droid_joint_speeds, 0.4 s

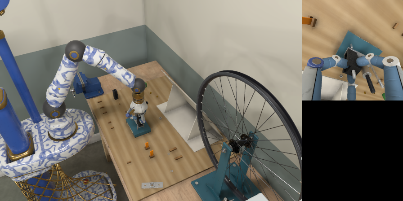R joints 5 25 -19 109 17 51 -124, 461 -128 108, -1 9 -100, 0 100 9, 21, tips 0 -16 130, 18 7 131, -19 8 131. Torso joints 582. Base. Camera 127 -1099 1140, 29 69 -66, 90 -42 -4

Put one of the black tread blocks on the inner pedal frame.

[0.00, 0.00, 0.00, 0.00, 0.00, 0.00, 0.00, 0.85, 0.000, -0.007, 0.003, 0.025, 0.007, 0.014, -0.025, 0.007, 0.012, 0.000, 0.000, 0.000, 0.000]
